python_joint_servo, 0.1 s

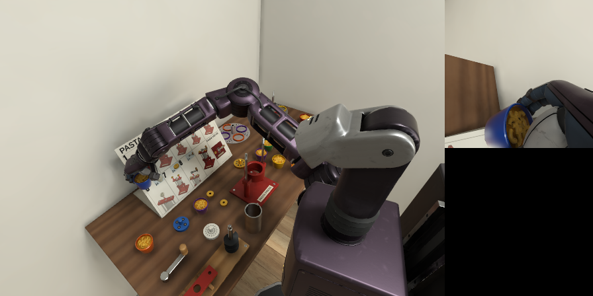R joints 117 26 -118 90 77 -53 42, 605 -67 196, 12 -23 -97, 90 43 1, 43, tips 12 10 104, 21 67 106, 5 66 105, -8 34 48, -18 34 43. Torso joints 597. Base. Camera 120 256 739, 37 -66 -65, -90 -43 -8
arm.servo_j([2.038, 0.448, -2.066, 1.576, 1.352, -0.922, 0.733])
arm.gripper.move(0.043)
arm.move_thumb(0.012, 0.010, 0.104)
arm.move_index(0.021, 0.067, 0.106)
arm.move_middle(0.005, 0.066, 0.105)
arm.move_ring(-0.008, 0.034, 0.048)
arm.move_little(-0.018, 0.034, 0.043)
torso.move(0.597)
base.move(0.000, 0.000, 0.000)

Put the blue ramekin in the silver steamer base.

arm.servo_j([2.115, 0.573, -2.098, 1.721, 1.329, -0.997, 0.835])
arm.gripper.move(0.028)
arm.move_thumb(0.014, 0.029, 0.101)
arm.move_index(0.019, 0.056, 0.104)
arm.move_middle(0.005, 0.057, 0.103)
